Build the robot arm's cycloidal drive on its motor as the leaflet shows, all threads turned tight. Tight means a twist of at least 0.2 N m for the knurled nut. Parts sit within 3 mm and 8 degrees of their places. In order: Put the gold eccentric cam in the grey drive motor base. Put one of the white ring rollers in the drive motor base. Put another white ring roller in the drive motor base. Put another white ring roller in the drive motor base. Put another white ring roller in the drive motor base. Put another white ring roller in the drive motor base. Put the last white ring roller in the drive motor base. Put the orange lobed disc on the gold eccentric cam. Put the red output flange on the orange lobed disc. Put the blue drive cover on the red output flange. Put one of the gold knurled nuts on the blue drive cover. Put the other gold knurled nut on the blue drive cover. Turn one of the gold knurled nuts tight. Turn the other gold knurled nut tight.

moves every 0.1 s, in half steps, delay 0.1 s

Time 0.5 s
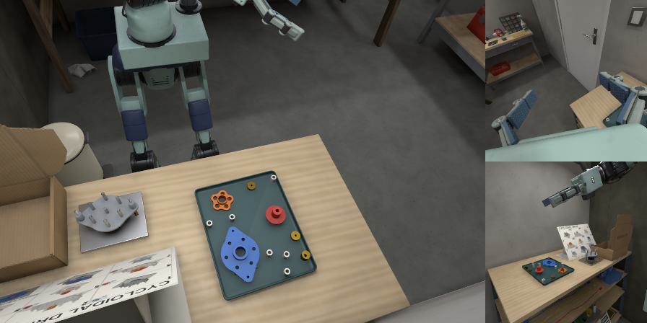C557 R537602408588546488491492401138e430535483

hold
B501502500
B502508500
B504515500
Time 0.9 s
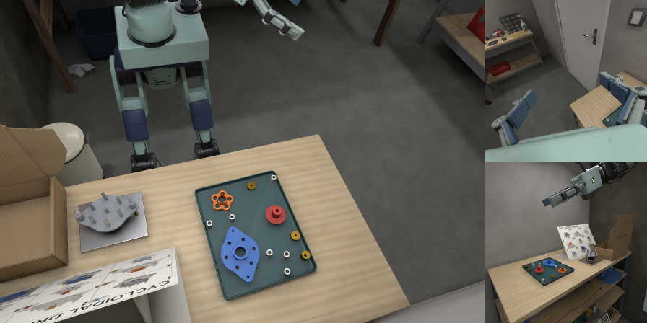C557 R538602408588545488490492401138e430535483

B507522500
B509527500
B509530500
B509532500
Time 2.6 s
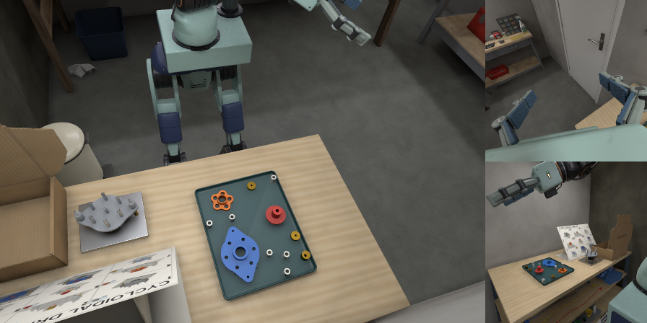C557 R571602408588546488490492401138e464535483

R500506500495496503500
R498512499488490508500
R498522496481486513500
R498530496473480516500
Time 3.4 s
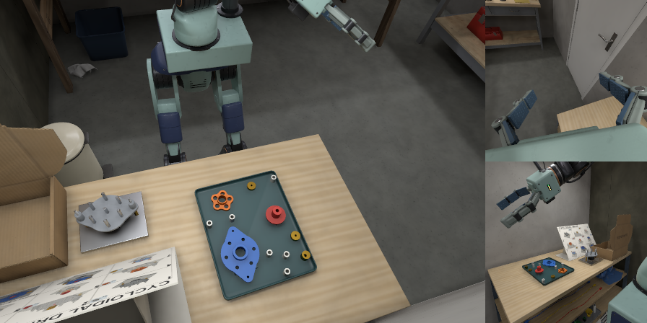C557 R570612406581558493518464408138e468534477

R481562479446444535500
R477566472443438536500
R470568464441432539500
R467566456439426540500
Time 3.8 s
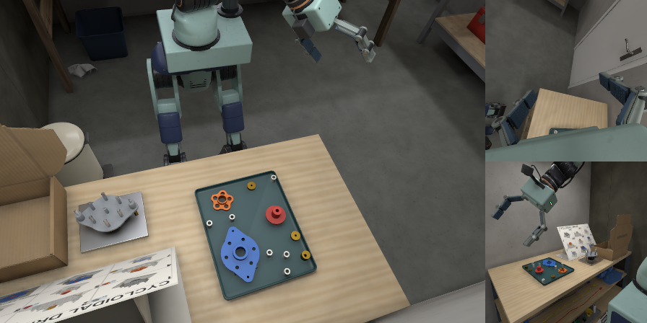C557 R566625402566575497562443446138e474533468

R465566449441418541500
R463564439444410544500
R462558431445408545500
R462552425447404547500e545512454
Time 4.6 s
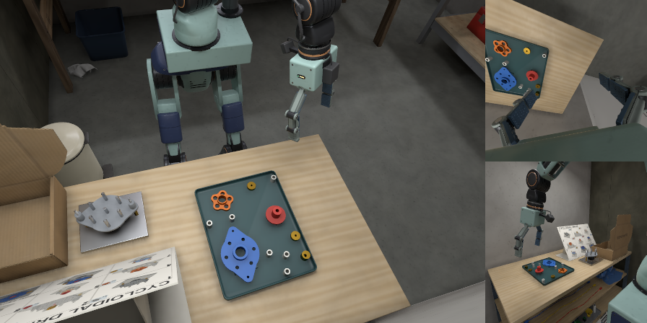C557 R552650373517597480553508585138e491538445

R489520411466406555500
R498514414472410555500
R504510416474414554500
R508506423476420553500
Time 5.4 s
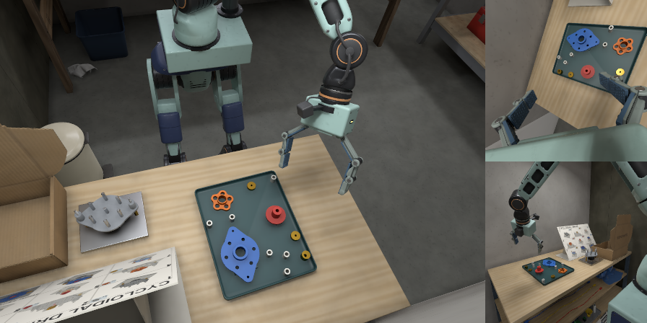C557 R552656338492583445418526551138e507549429

R518498463488458532500
R516498472491466526500
R514498480492476519500
R509500487494486513500
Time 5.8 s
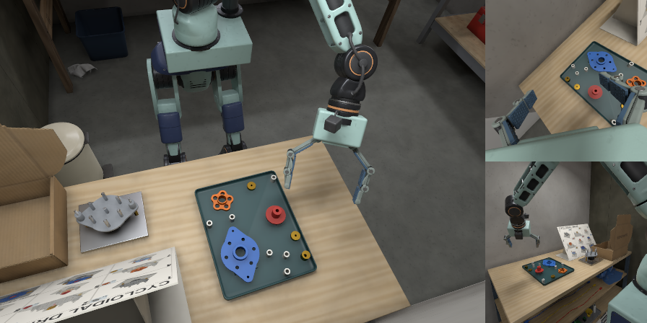C557 R556656330491576436402505520138e512553427

R504500493498492506500
hold
hold
hold
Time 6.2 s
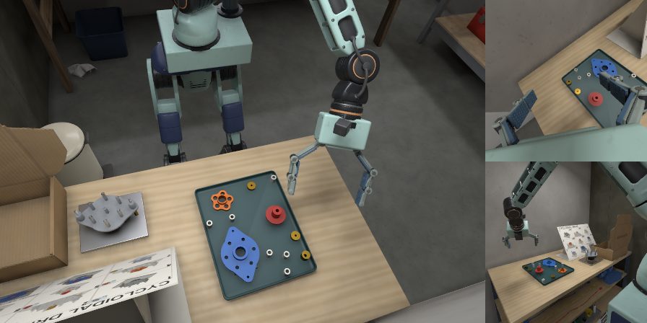C557 R557656328492574433401500512138e513554426

R500500500500502500460
R500500500500500500460
R500500500500500500460
R500500500500500500460
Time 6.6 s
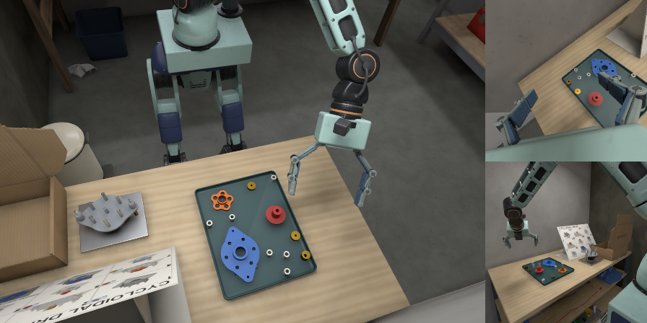C557 R557656328492574433401500512130e513554426

R500500500500500500460
R500500500500500500460
R500500500500500500460
R500500500500500500460
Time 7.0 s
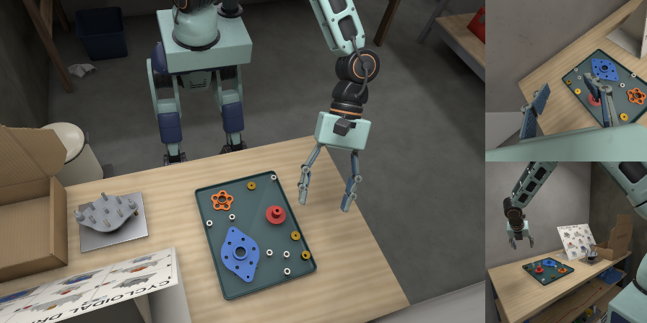C557 R557656328491574433401500512074e513554426

R500500500500500500467
hold
hold
hold
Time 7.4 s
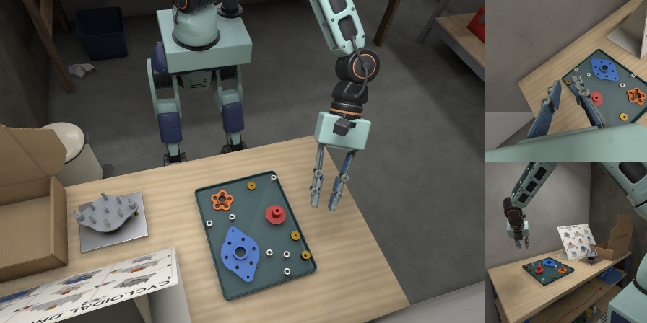C557 R557656328492574433401500512027e513554426

R500504500
R499524489498502499500
R500550476498504499500
R501574462500506500500
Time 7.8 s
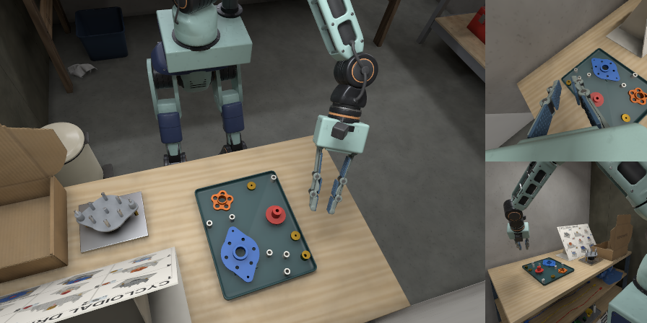C557 R557660326491574433401500513027e514555425

R498586456500508500500
R498586456500506497500
R499578462500504497500
R499558470498504499500
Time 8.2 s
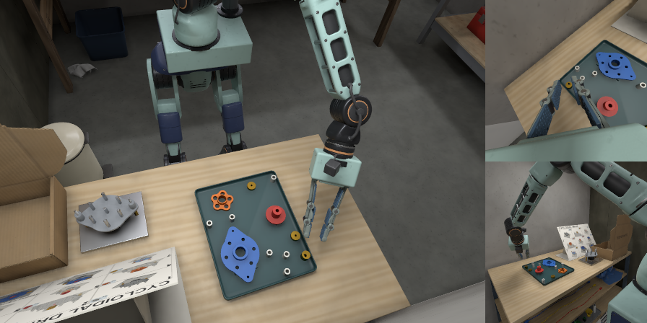C557 R557678317488574434402501519027e522567416

R500542479
R501522490
R500506497500500500500
hold
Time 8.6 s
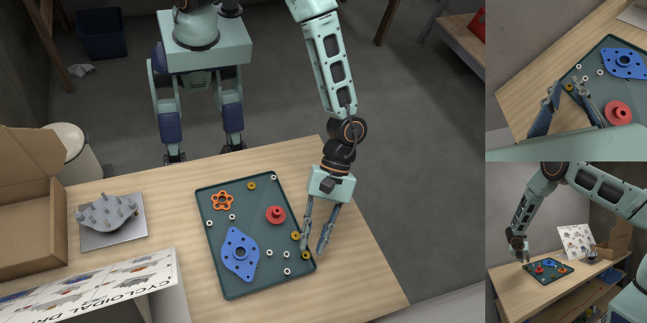C557 R557686313487574434402501520027e525575412

hold
R495522493
R494542489
R495544490
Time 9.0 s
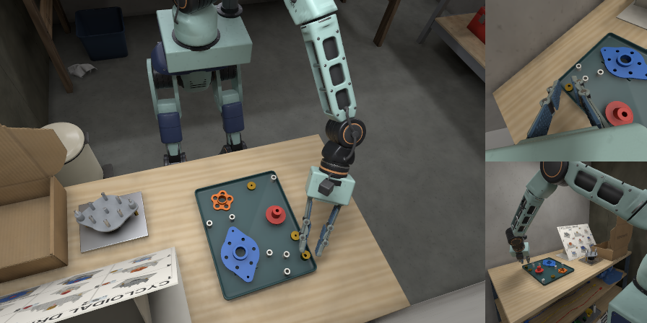C557 R556689313487574434402501520027e526577411

R501528496
R500514500
hold
hold
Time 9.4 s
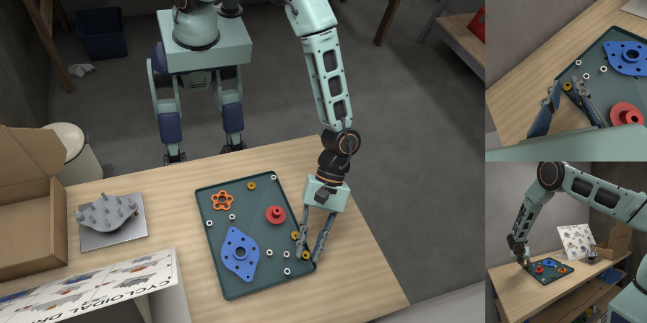C557 R556694312487574434402501520027e528581409

R500502500500500500473
hold
hold
hold
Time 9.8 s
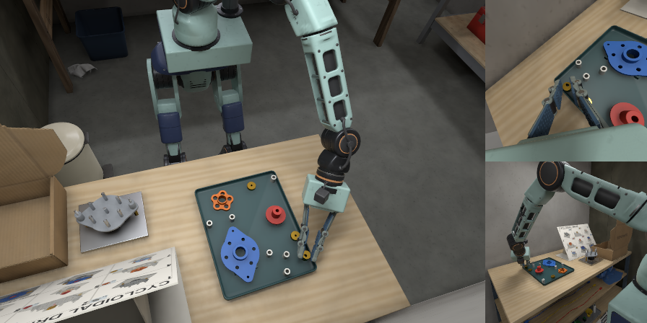C557 R556694312487574434402501520020e528581409

hold
hold
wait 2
R492472501500504500500
R480444501500510500500
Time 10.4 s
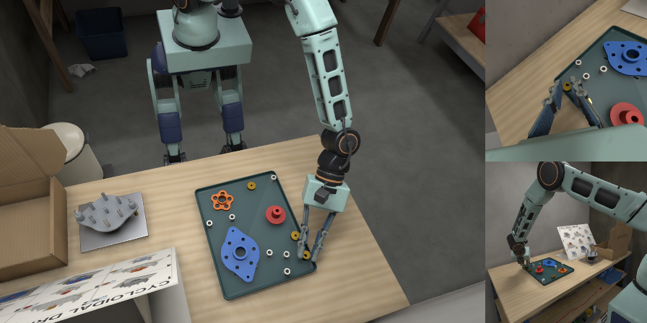C557 R556694312487574434402501521020e528581409

R459444505501522498500
R439468506501532498500
R431482504500536500500
R429482505500536503500
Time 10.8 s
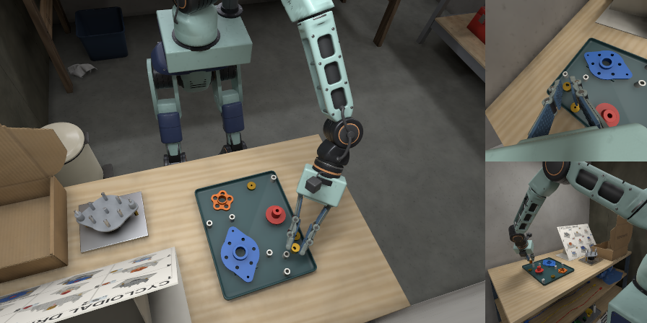C557 R546684313476574438407502538020e524575410

R431484507502536501500
R431484507500538500500
R431484507499538502500
R431484507499536502500
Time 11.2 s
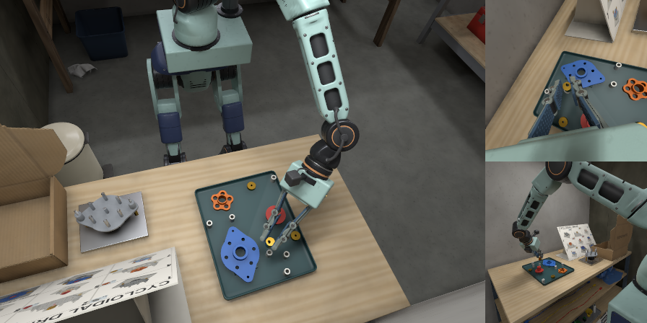C557 R530681314460574447422502562020e521574409

R429486505502536501500
R429484505500536500500
R431486507500536500500
R433484508500536500500
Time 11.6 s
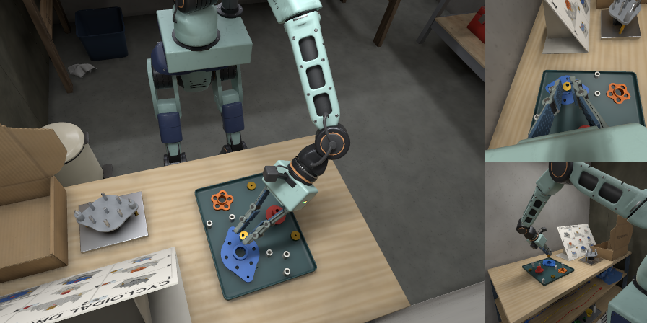C557 R515677315446574460441501581020e518574406

R431484507502536501500
R431484507502536501500
R431484507500536500500
R431484507499536502500
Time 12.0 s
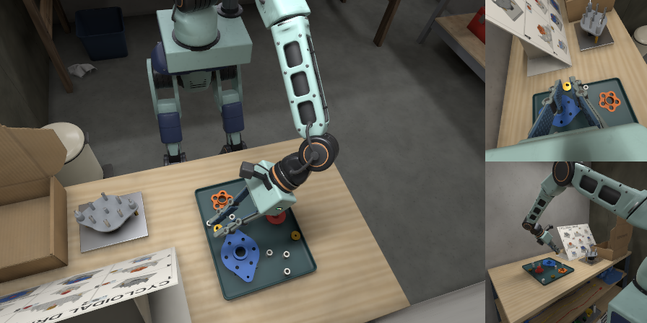C557 R500674317438575477465501594020e514575402

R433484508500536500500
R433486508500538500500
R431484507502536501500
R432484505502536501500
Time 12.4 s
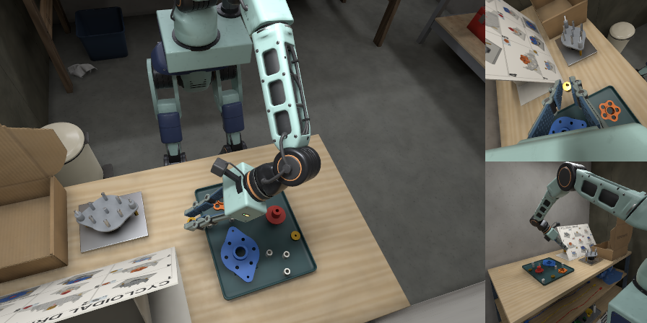C557 R485671318434575495493501600020e508578398

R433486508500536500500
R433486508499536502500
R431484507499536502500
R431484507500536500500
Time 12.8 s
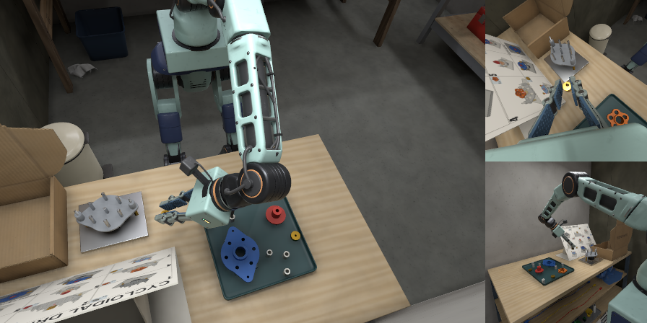C557 R470667320434574513520501598019e501582392

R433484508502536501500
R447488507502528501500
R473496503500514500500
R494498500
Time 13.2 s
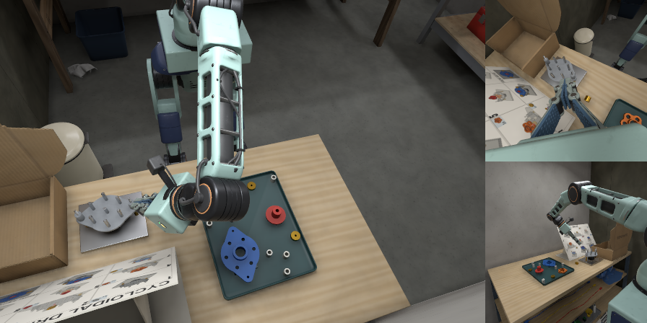C557 R457664321439574528542500591000e492588386

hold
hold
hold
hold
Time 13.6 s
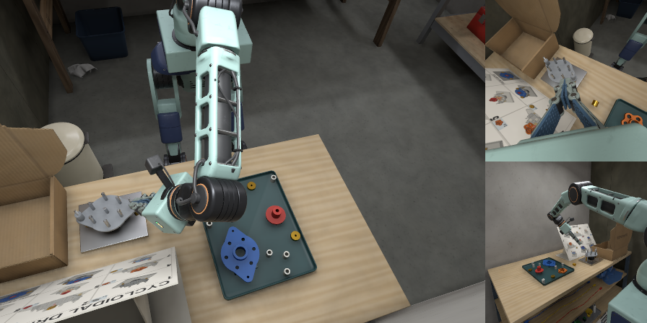C557 R457664321439574528543500591000e492588386

R500500500500500500527
hold
hold
hold
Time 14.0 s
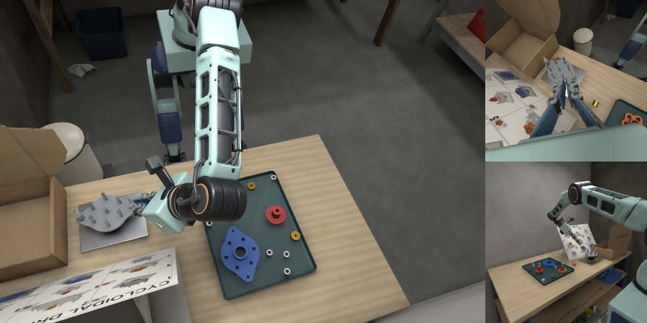C557 R457664321439574528543500591012e492588386

hold
hold
hold
hold
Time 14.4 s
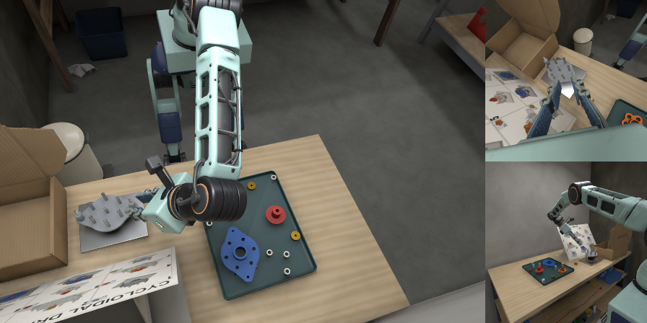C557 R457664321439574528543500591027e492588386

hold
hold
hold
hold
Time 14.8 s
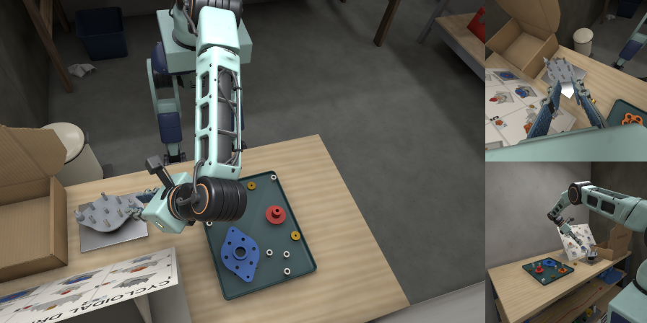C557 R457664321439574528543500591027e492588386

hold
hold
hold
hold
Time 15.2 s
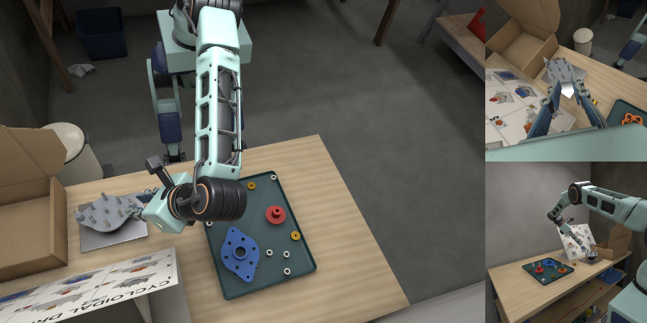C557 R457664321439574528543500591027e492588386

hold
hold
hold
hold
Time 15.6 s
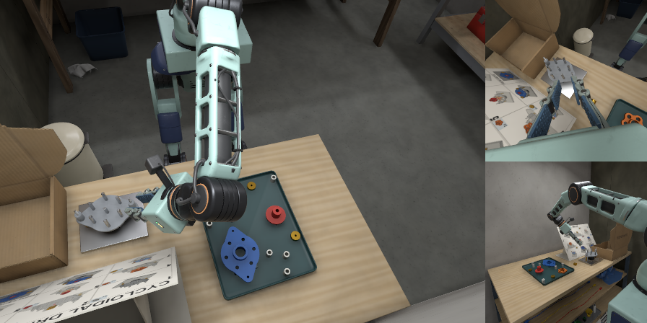C557 R457664321439574528543500591027e492588386

hold
R502504504489500498503
R505508507477500496500
R506506511468502494500
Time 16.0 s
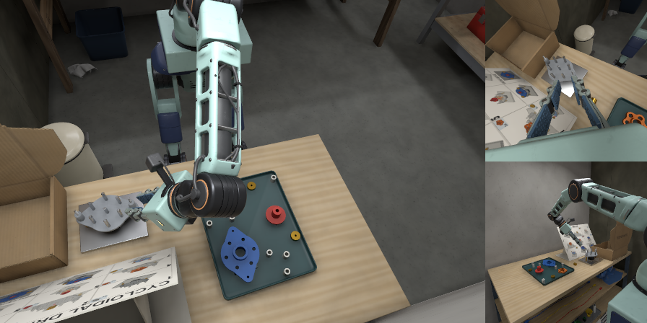C557 R457665322440576524543505590030e492586387

R508510512465502491500
R508512515465500491500
R508512515462502491500
R508512512464502490500
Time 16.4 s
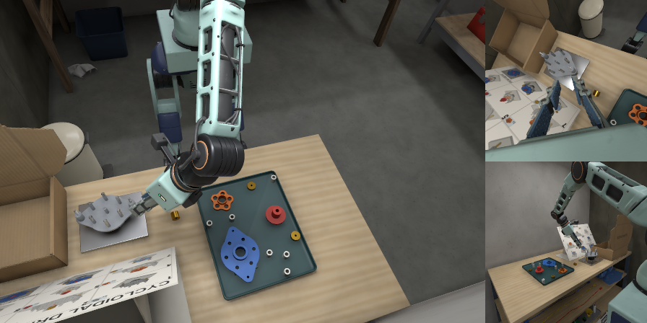C557 R459667325444583504544526586030e494569398

R508514512465504488500
R508514512465504486500
R510516513466504484500
R507516514469504481500
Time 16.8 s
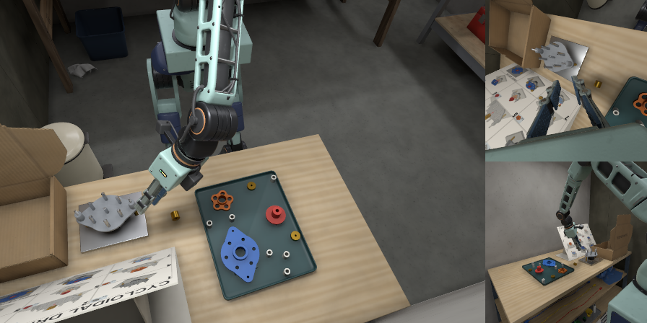C557 R461670327452586482550544575030e494558409

R510518513470506480500
R508518512471506478500
R511520512473506477500
R508520512475506474500
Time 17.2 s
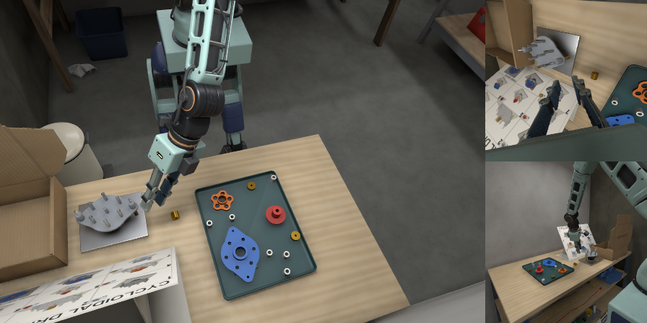C557 R463674330464586464560551561030e495552417

R510520513477506472500
R508522512478508470500
R511524512481506467500
R508524512483506467500
